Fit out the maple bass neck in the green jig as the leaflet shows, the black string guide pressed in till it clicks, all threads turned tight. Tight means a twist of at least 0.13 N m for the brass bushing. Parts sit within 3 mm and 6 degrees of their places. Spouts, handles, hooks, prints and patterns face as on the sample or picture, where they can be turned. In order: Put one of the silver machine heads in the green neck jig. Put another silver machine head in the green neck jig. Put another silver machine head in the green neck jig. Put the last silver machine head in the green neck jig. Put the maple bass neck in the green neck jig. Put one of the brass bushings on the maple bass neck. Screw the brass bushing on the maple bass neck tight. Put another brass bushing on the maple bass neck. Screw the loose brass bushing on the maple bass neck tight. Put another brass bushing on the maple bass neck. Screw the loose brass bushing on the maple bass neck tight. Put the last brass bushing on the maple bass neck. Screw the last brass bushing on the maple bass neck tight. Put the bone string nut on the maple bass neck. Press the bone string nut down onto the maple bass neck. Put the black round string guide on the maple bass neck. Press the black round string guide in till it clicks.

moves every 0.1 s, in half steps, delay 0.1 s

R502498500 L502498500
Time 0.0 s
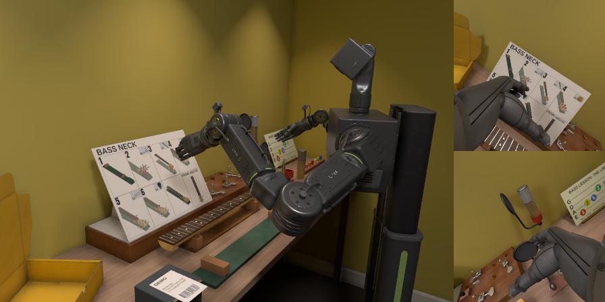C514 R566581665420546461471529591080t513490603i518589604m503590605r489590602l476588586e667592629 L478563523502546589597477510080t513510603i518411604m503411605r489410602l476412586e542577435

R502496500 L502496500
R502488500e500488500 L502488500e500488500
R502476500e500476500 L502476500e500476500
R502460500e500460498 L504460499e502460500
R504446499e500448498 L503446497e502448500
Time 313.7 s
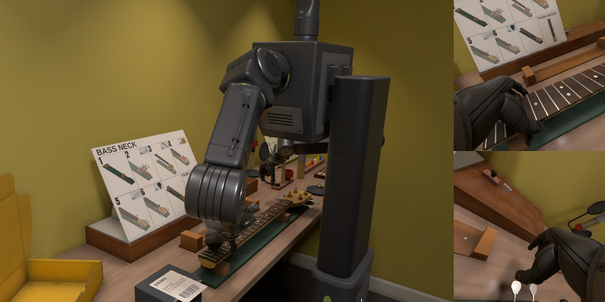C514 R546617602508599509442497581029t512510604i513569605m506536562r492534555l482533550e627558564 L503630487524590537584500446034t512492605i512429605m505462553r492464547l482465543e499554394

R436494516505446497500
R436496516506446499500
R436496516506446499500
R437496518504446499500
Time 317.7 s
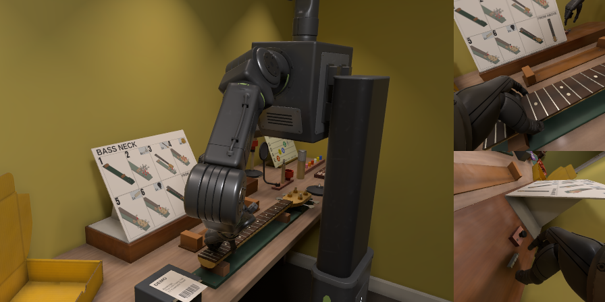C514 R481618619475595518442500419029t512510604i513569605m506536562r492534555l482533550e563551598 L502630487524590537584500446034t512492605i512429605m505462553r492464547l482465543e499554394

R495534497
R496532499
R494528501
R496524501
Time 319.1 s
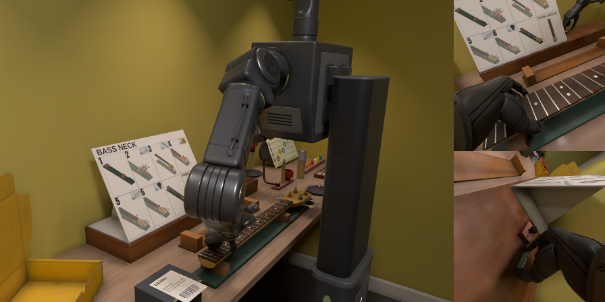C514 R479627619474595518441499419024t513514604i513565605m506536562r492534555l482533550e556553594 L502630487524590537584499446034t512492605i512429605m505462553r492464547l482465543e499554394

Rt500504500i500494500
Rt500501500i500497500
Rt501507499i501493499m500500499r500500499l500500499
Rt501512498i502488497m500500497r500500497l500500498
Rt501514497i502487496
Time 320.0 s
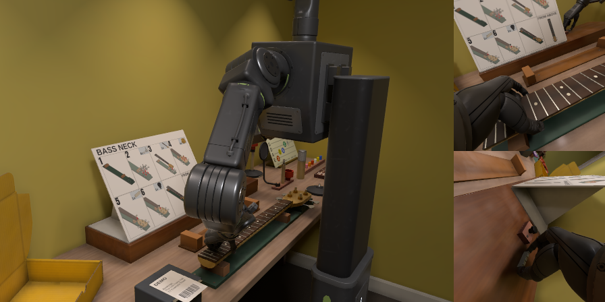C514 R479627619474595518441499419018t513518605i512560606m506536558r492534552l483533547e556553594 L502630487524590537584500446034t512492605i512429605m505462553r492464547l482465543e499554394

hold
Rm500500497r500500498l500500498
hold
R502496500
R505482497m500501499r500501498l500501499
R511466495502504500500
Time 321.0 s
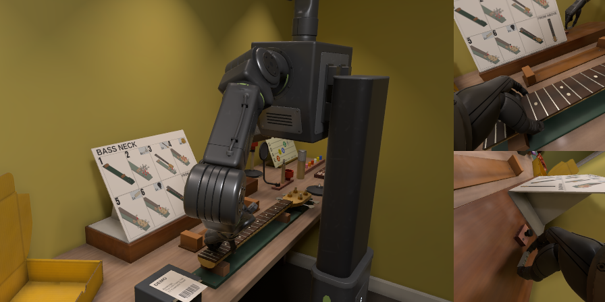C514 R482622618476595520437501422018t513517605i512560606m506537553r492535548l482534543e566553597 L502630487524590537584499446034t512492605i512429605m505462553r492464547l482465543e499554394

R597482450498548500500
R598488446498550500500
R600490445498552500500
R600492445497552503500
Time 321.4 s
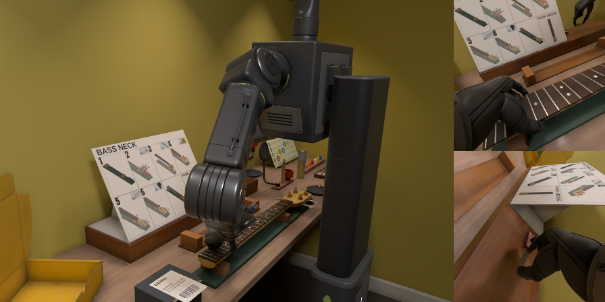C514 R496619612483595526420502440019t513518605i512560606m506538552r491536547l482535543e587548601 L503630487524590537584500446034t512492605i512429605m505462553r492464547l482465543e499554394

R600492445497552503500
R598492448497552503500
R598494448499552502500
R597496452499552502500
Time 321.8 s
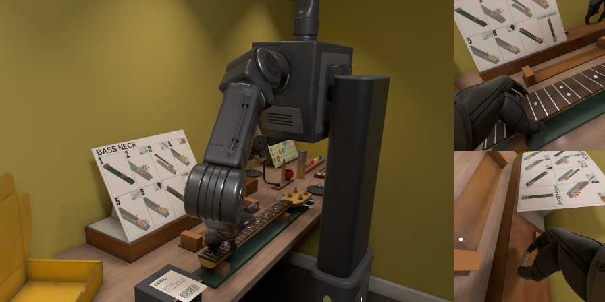C514 R511618605490595529407501464019t513518605i512560606m506538552r491536547l482535543e604544599 L502630487524590537584500446034t512492605i512429605m505462553r492464547l482465543e499554394

R597496452500552500500
R600498454500552500500
R600500454500554500500
R600502456502554500500
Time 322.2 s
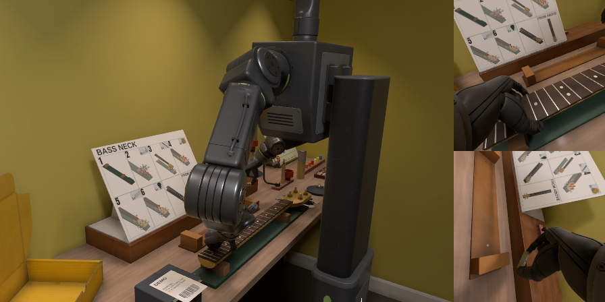C514 R526617597497595530401500490019t513518605i512560606m506538552r491536547l482535543e618544591 L503630487524590537584500446034t512492605i512429605m505462553r492464547l482465543e499554394

R600504456502554500500
R601506458502554500500
R602508455502554500500
R602508455501554498500
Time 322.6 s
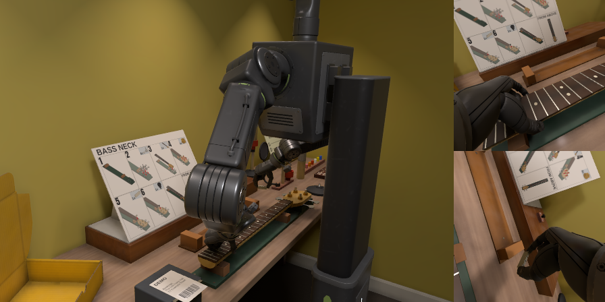C514 R541618590505595530401500517019t513518605i512560606m506538552r491536547l482535543e630545577 L503630487524590537584500446034t512492605i512429605m505462553r492464547l482465543e499554394

R601510458501552498500
R595514459501550498500
R576520468500540498500
R556524475500530498500
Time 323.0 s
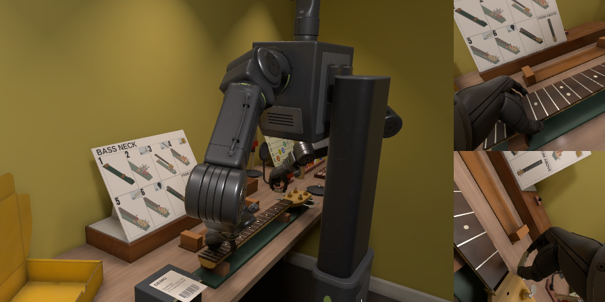C514 R555619584512595528408500540019t513518605i512560606m506538552r491536547l482535543e640545559 L503630487524590537584500446034t512492605i512429605m505462553r492464547l482465543e499554394

R533522485
hold
hold
hold
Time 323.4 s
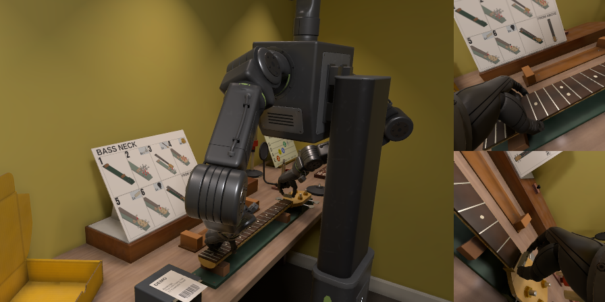C514 R563622580517595526416500554019t513518605i512560606m506538552r491536547l482535543e642546548 L503630487524590537584500446034t512492605i512429605m505462553r492464547l482465543e499554394

R500500500
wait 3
R498500500
hold
R499502502
hold
R498500500
hold
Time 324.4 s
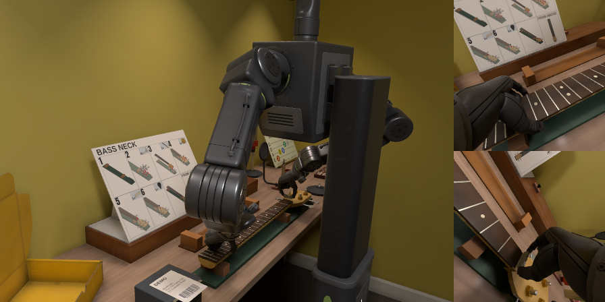C514 R564623580517595525416500554019t513518605i512560606m506538552r491536547l482535543e642546548 L503630487524590537584500446034t512492605i512429605m505462553r492464547l482465543e499554394

hold
R500500500
R500500500504498499500
R500502500512496499500
R500502498520492497500t500515496r500501500
R499502496524492496500
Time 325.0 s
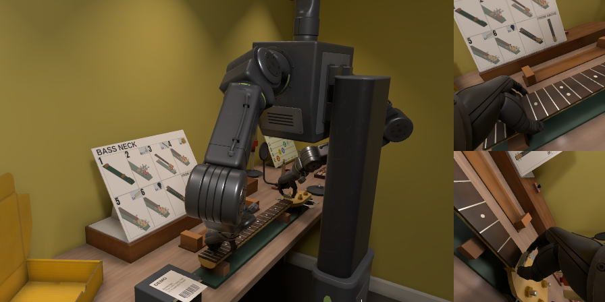C514 R563622580517595526416500554019t513518605i512560606m506538552r491536547l482535543e642546547 L503630487524590537584500446034t512492605i512429605m505462553r492464547l482465543e499554394

R499502496522492496500
hold
hold
hold
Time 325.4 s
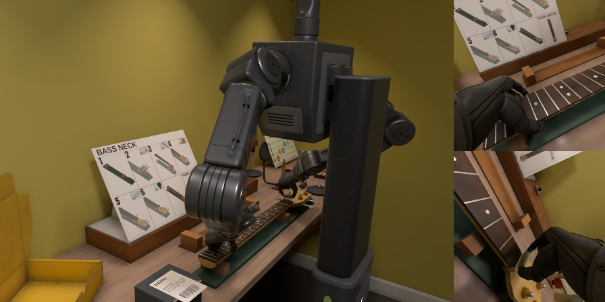C514 R563623580518591538414496550019t512518604i512560606m506538552r491536547l482535543e641548542 L503630487524590537584500446034t512492605i512429605m505462553r492464547l482465543e499554394

hold
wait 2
R500504502
R500508502
R500512502
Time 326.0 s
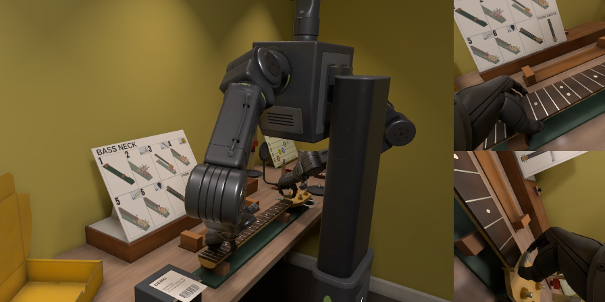C514 R563623580517590539413495550019t512518604i512560606m506538552r491536547l482535543e641548541 L503630487524590537584500446034t512492605i512429605m505462553r492464547l482465543e499554394

R500514500
R500514500
R500514500
R500510500500498500500
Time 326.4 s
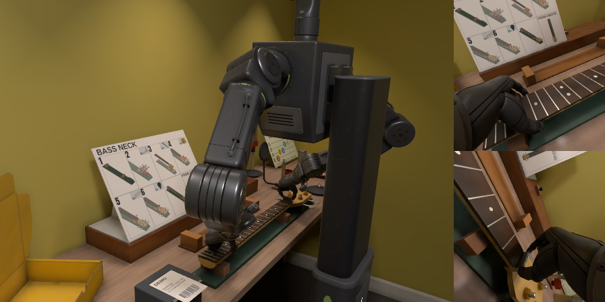C514 R563625580517590539413495550019t512518604i512560606m506538552r491536547l482535543e641549541 L503630487524590537584500446034t512492605i512429605m505462553r492464547l482465543e499554394

Rt503514497
hold
R500500502500500500500
hold
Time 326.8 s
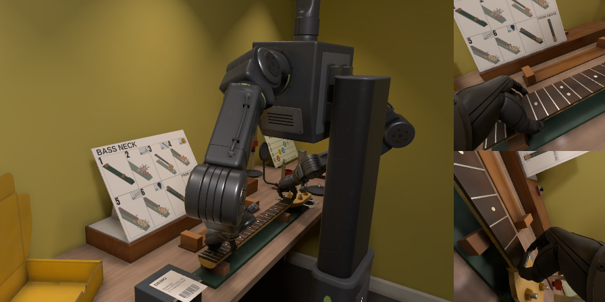C514 R563625580517590540413495549018t510518604i512560606m506538552r491536547l482535543e640550541 L503630487524590537584500446034t513492605i513429606m505462553r492464547l482465543e499554394

hold
hold
Rt504514497
hold
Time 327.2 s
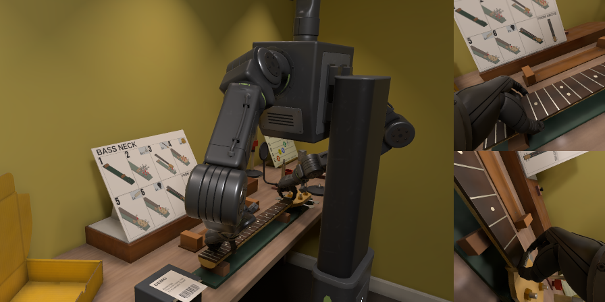C514 R563625580517590540413495549019t511518604i512560606m506538552r491536547l482535543e641550541 L503630487524590537584500446034t513492605i513429606m505462553r492464547l482465543e499554394

hold
R500506502
R500510502
hold
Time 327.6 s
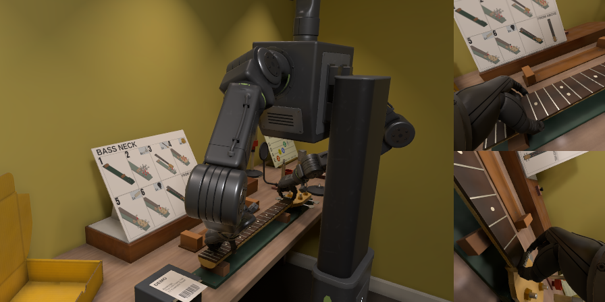C514 R563625580517590540413495549019t511518604i512560606m506538552r491536547l482535543e641550541 L503630487524590537584500446034t513492605i513429606m505462553r492464547l482465543e499554394

hold
R500506502
hold
hold
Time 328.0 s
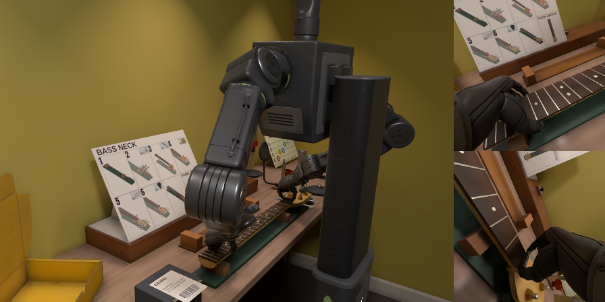C514 R563626580517590540413495549019t511518604i512560606m506538552r491536547l482535543e640550540 L503630487524590537584500446034t513492605i513429606m505462553r492464547l482465543e499554394

hold
Rt503511498i501489497
Rt501504500i500496500
R501502504t500499500i500501500
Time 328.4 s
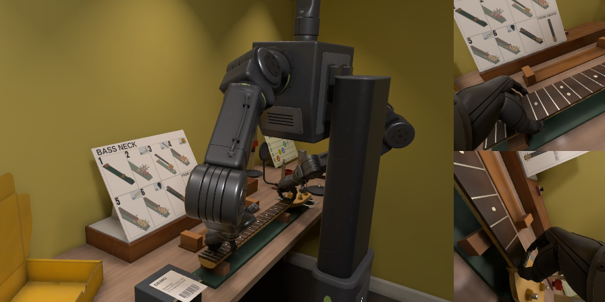C514 R563626580517590540413495549019t511518604i512560605m506538552r491536547l482535543e640550540 L503630487524590537584500446034t513492605i513429606m505462553r492464547l482465543e499554394

Rt500499500
R500498502t500498500i500502500
Rt500498500i500502500
R500496500t500497500i500504500
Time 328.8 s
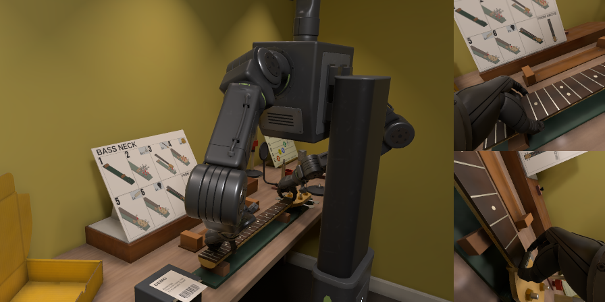C514 R563626581517590540413495549022t511516604i512562606m506538552r491536547l482535543e640550540 L503630487524590537584500446034t513492605i513429606m505462553r492464547l482465543e499554394

Rm500499501r500499501l500500501
R500494500t501499500i501502500m500499504l501498502
R500486500m500500505r500498505l500498504
R500478500498500500500t502503501i501496500m500499509r500498508l500498507
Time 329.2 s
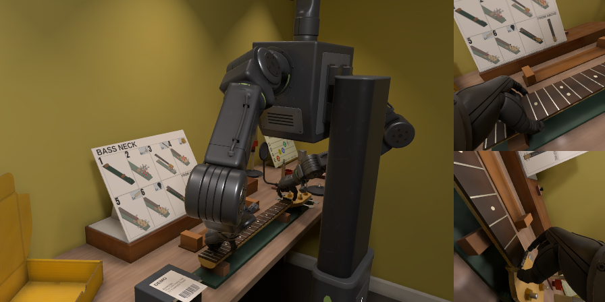C514 R563625580517590540413495549026t511513604i512566606m506537554r491535548l482534543e640550540 L503630487524590537584500446034t513492605i512429605m505462553r492464547l482465543e499554394

R504472501491500504500t501505501i500494500
R508474500482502509500t501505500
R515482500472504513500t500504499i500496499m500500501r500500501
R516490500465504515500t501509498i501491498m500500498r500501498l501501498
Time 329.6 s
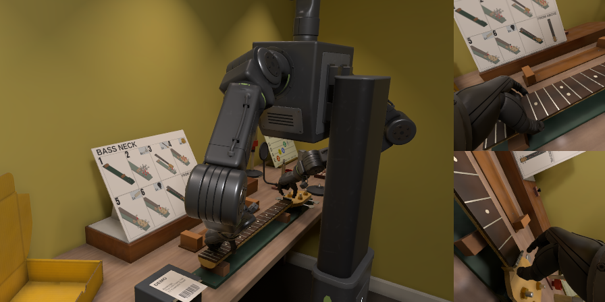C514 R564622580516592536413495550019t513517605i513561606m506536562r492533556l482532550e642547543 L503630487524590537584500446034t513492605i513429606m505462553r492464547l482465543e499554394

R519496501459504517500t500501500i500499500m499500500r500501500l501501500
R519498501457504519500
R517500502457506519500i499504501m500500501r500500501l500500501
R515502500463506518500t500498500e509458543
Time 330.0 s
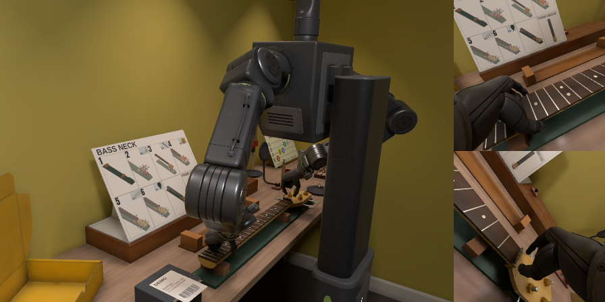C514 R566621580508598517415498552013t513521604i513558605m505536562r492534555l482533550e646539551 L503630487524590537584500446034t512492605i512429605m505462553r492464547l482465543e499554394

R510508499472504513500t500499500e503476526
R506514499
R502514500
R502516500
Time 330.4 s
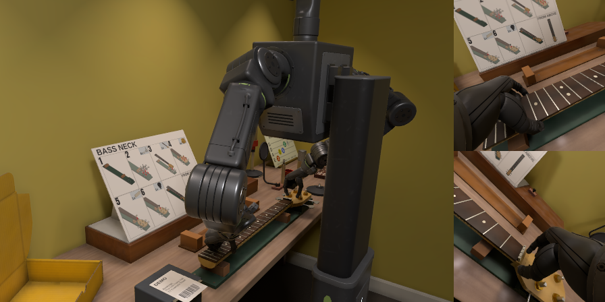C514 R568622579500600501416500554016t513519604i513559605m505536562r492534556l482533550e647534556 L503630487524590537584500446034t512492605i512429605m505462553r492464547l482465543e499554394

R500514500
R500514502
R500514502
R500514502
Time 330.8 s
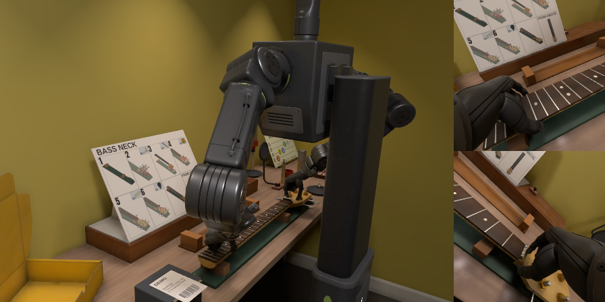C514 R568624579500600500416500554016t513519604i513559605m505536562r492534556l482533550e646535556 L503630487524590537584500446034t512492605i512429605m505462553r492464547l482465543e499554394

hold
hold
R502506500
hold
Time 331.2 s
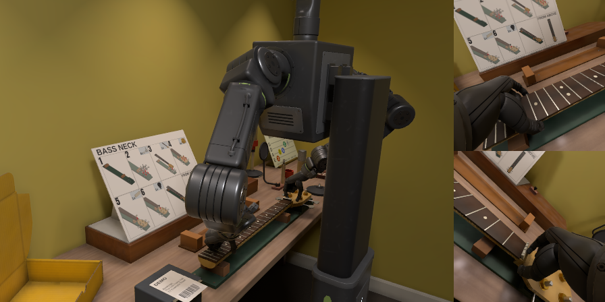C514 R568626579499600500416499554016t513519604i512559605m505536562r492534556l482533550e646536556 L503630487524590537584500446034t512492605i512429605m505462553r492464547l482465543e499554394

Ri501501500
hold
R502504500
R500500502
R500494502t500496500i500505500
R499492502t500491500i500511500
R499490504i500512500
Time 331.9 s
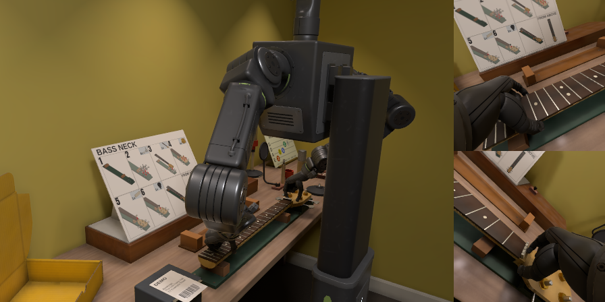C514 R568626580499600500416499554017t513519604i513560605m505536562r492534556l482533550e646536556 L503630487524590537584500446034t512492605i512429605m505462553r492464547l482465543e499554394

R495492505i500505500
R491494506
R486496510i500498500
R482498511
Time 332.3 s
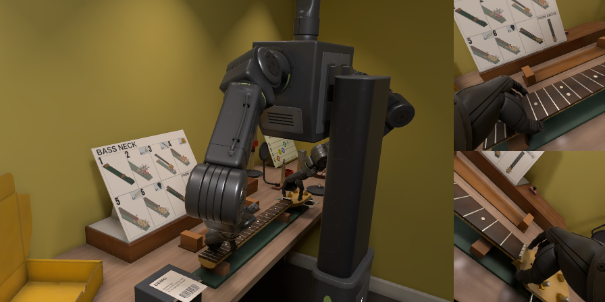C514 R568624580500600500416500554030t513511604i513570605m505536562r492534556l482533550e646535557 L503630487524590537584500446034t512492605i512429605m505462553r492464547l482465543e499554394

R482498511501500498500
R483500506503500497500
R484500500512500491500
R486502493523500484500
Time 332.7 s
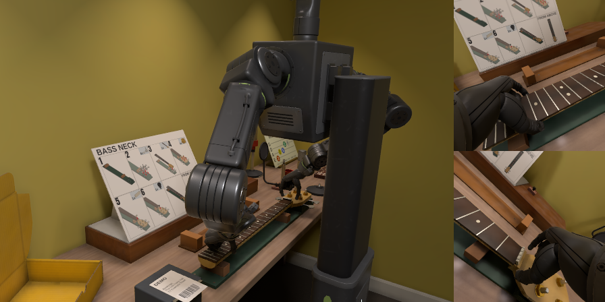C514 R565624582500600500416500554030t513510604i513569605m505536562r492534556l482533550e644536559 L503630487524590537584500446034t512492605i512429605m505462553r492464547l482465543e499554394

R486502487532500479500
R488504485537500476500
R488502485537500476500
R488502487531502477500
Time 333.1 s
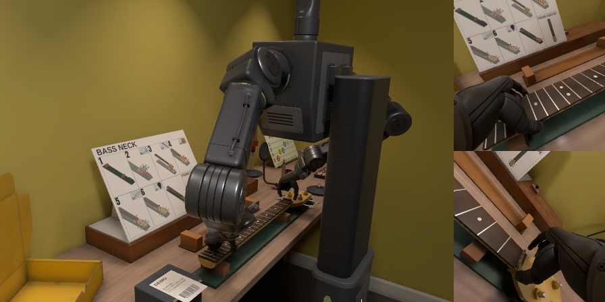C514 R564625581510599514416501554030t513510604i513569605m505536562r492534556l482533550e643543552 L503630487524590537584500446034t512492605i512429605m505462553r492464547l482465543e499554394

R492500492523502484500
R495500495
hold
hold
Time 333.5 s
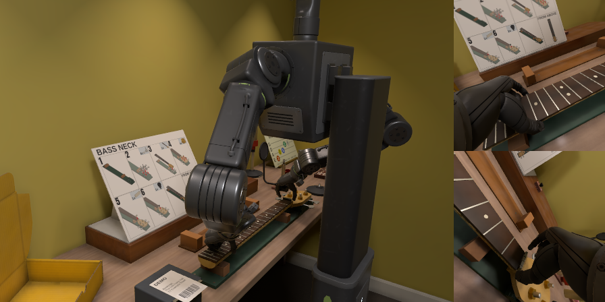C514 R562625580519594527416501555030t513510604i513569605m505536562r492534556l482533550e640550544 L503630487524590537584500446034t512492605i512429605m505462553r492464547l482465543e499554394

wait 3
R502502500t500502500i500498500
R502504500500498502500t500505500i500495500e501498506
R504506499t500502500i500498500
R502508500t500504500i500496500
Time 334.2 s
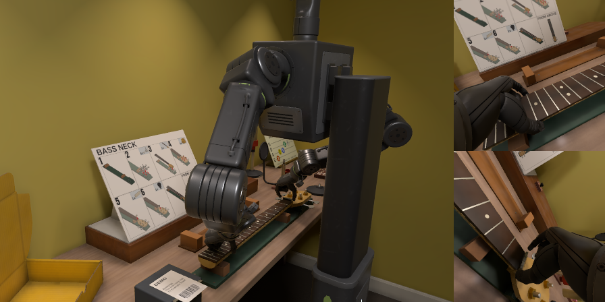C514 R563625580520594528416501555027t513512604i513567605m505536562r492534556l482533550e640550544 L503630487524590537584500446034t512492605i512429605m505462553r492464547l482465543e499554394

R502506500t500499500i500501500
hold
hold
hold
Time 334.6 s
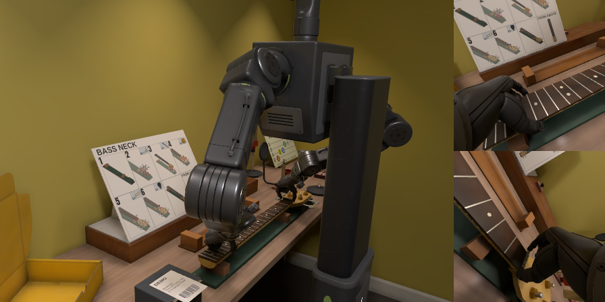C514 R563626579519594529416500554026t513513604i513566605m505536562r492534556l482533550e640550544 L503630487524590537584500446034t512492605i512429605m505462553r492464547l482465543e499554394

hold
Rt500505500i500495500
hold
Rt500505500i500495500
Rt500504500i500496500
Rt500501500i500499500
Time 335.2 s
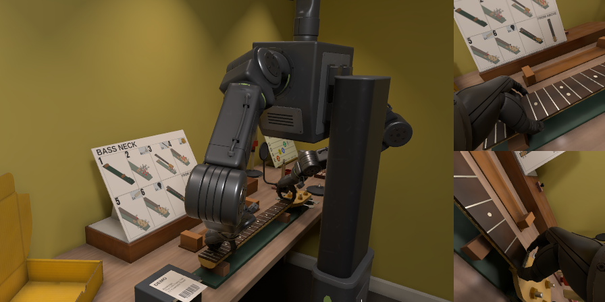C514 R563626579519594529416500554020t513516604i513562605m505536562r492534556l482533550e640550544 L503630487524590537584500446034t512492605i512429605m505462553r492464547l482465543e499554394

Rt500506499i500494499m500500499r500500499l500500499
Rt501511498i501489498m500500497r500500497l500500498
Rt501513497i501487497l501500498
Rt501514497i502486497m500500497l501500498
Rm500500497r500500498l501501498
Rr500500498
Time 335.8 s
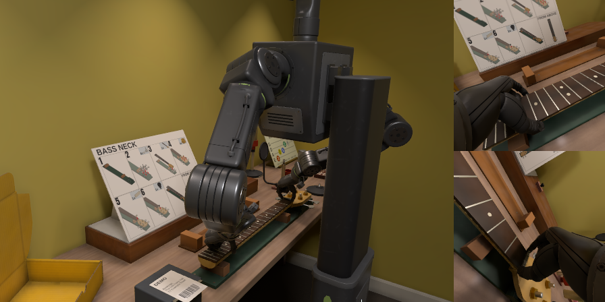C514 R563626579519594529416500554018t513518604i513561605m505536559r492534553l482533548e640550544 L503630487524590537584500446034t512492605i512429605m505462553r492464547l482465543e499554394

Rm500500497r500500498l500500498
hold
Rm500500497r500500498l500500498
hold
R500500502495500503500
R501498504488500509500m500501499r500501498l500501499
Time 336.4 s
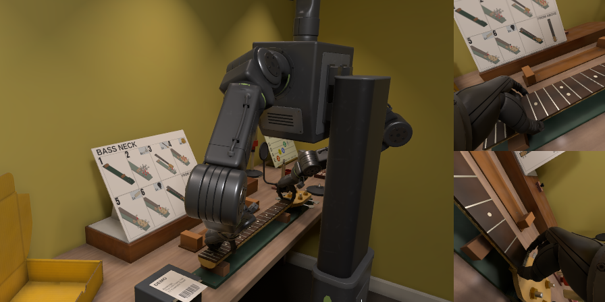C514 R563626579519594529416500554018t513518604i513561605m505536554r492534549l482534544e640550544 L503630487524590537584500446034t512492605i512429605m505462553r492464547l482465543e499554394

R503498505479500514500
R506498507472500518500
R506498509468500521500
R506498509466500521500
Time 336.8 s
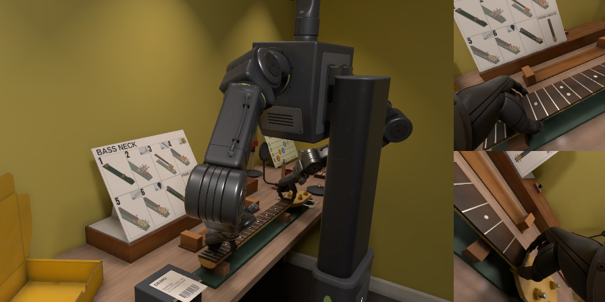C514 R563626580513597521416500554018t513518604i513561605m505537553r492535548l482535544e642547548 L503630487524590537584500446034t512492605i512429605m505462553r492464547l482465543e499554394

R506498509468500521500r500501499l500501499
R506498509470500520500
R504500507475500517500
hold
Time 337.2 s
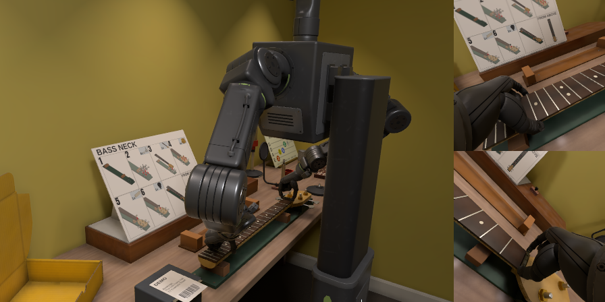C514 R564625580501600502416500554018t513518604i513561605m505537553r492536547l482536543e644540557 L503630487524590537584500446034t512492605i512429605m505462553r492464547l482465543e499554394

hold
R500500502
hold
hold
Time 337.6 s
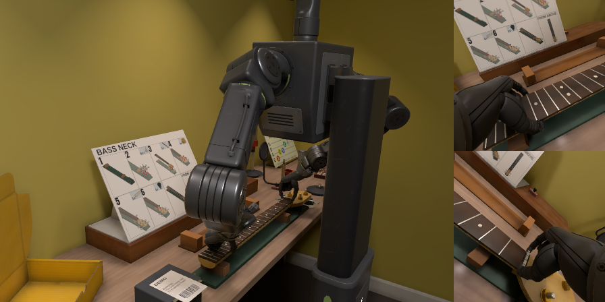C514 R564625581498600497416500554018t513518604i513560605m505537553r492536547l482536543e644538560 L503630487524590537584500446034t512492605i512429605m505462553r492464547l482465543e499554394

Rt501516496i501484496
R502502501t502520494i502480494
R502504501t502521494
R500506502i503479494
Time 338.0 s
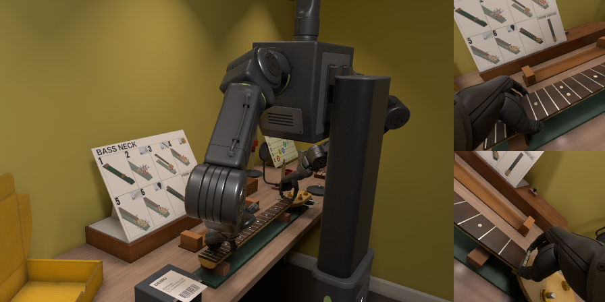C514 R564625581498600497416500554018t513519604i512560605m505537553r492536547l482536543e644537560 L503630487524590537584500446034t512492605i512429605m505462553r492464547l482465543e499554394

R500508502
R500508500
R500510502
R500510502
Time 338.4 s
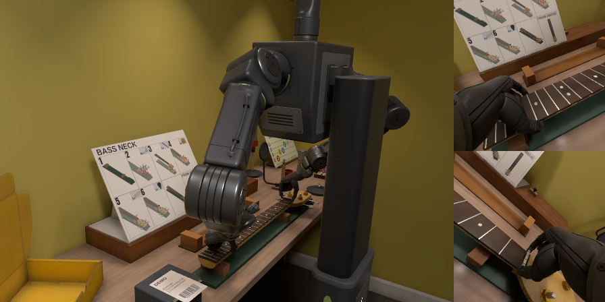C514 R564626581497600497416499554017t514519604i513560605m505537553r492536547l482536543e644538560 L503630487524590537584500446034t513492605i513429606m505462553r492464547l482465543e499554394

hold
hold
Rt500521494
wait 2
R503504503t499520494i503480494
R503500503
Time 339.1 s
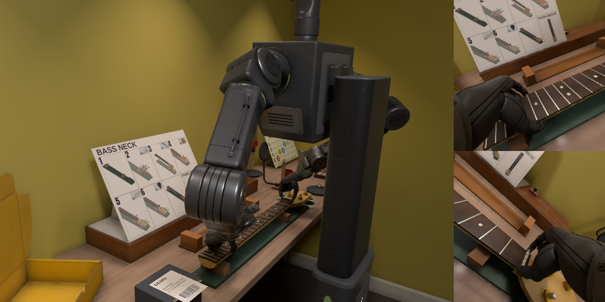C514 R563626580497600497416499554018t514519604i513560605m505537553r492536547l482536543e644538560 L503630487524590537584500446034t513492605i513429606m505462553r492464547l482465543e499554394

R503496503t499519495i502481495
R500494502498500500500
R500496502491500504500
R501498504480500511500
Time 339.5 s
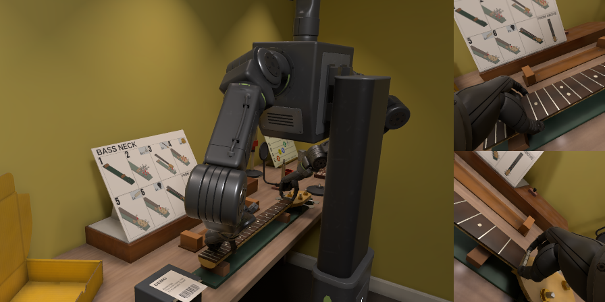C514 R564625581497600497416500554018t512519604i513560605m505537553r492536547l482536543e644537560 L503630487524590537584500446034t513492605i513429606m505462553r492464547l482465543e499554394

R503498505472500518500
R503498505465500524500t502518496i503481495
R505500505461500525500
R503500505459502525500
